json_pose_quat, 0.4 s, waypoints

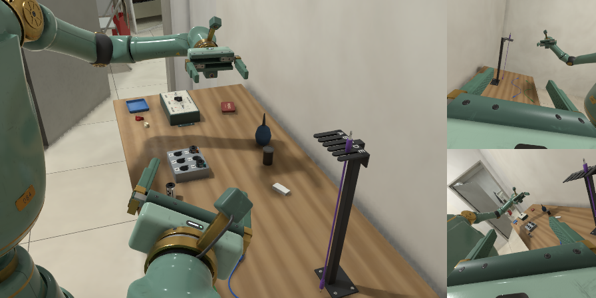R 521 -153 380, -8 99 -7, 92 5 -38, 110. L 482 343 333, 40 -91 -7, -91 -41 4, 110. Base. Camera 608 -560 693, -11 84 -53, 99 13 0
{"right": {"position": [0.521, -0.153, 0.380], "rotation": [0.582, -0.591, -0.430, -0.356], "gripper": 0.110}, "left": {"position": [0.482, 0.343, 0.333], "rotation": [0.383, 0.621, -0.387, 0.564], "gripper": 0.110}, "base": [0.000, 0.000, 0.000]}

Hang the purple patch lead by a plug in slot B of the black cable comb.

{"base": [0.040, -0.031, 0.103]}
